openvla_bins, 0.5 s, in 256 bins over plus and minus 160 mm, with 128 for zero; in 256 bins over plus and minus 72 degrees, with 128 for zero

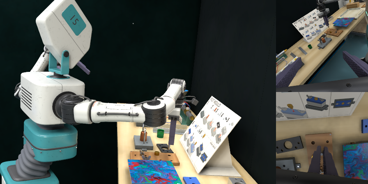R 152 225 1471, -9 98 19, -16 18 -97, 8. L -334 -95 1844, 73 61 -31, -59 32 -74, 128. Base. Camera 1493, 8 -98 -19

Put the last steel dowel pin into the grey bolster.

90 91 194 128 128 128 1 128 128 128 128 128 128 255 128 128 128
